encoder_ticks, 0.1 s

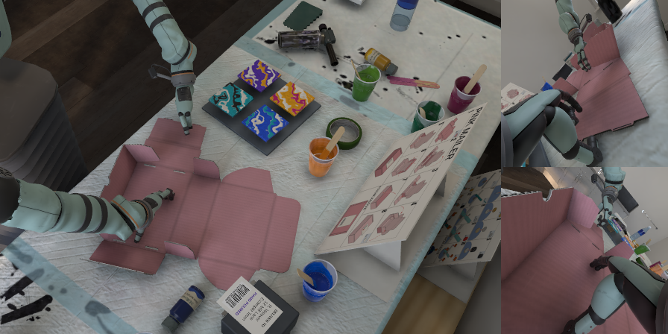R joints 92 40 -126 83 2 16 73, 489 -99 2, 1 1 -100, 21 98 1, 81, tips 13 -26 94, 17 103 95, 3 106 93. L joints 36 58 -54 94 106 -32 -40, 471 184 5, 11 -21 -97, -45 86 -24, 30, tips 12 -10 91, 13 -69 92, 5 -36 62. Torso joints 246. Base. Camera 818 -623 1089, -11 56 -82, 96 26 5
3091,2501,612,2993,2072,2228,2883,81,13,-26,94,17,103,95,3,106,93,2459,2704,1433,3114,3258,1683,1587,30,12,-10,91,13,-69,92,5,-36,62,246,0,0,2048

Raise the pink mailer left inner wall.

3086,2486,603,2976,2071,2235,2885,81,13,-22,96,18,101,96,3,104,95,2472,2700,1413,3116,3250,1700,1596,30,14,-10,91,13,-69,92,5,-36,63,246,0,0,2048
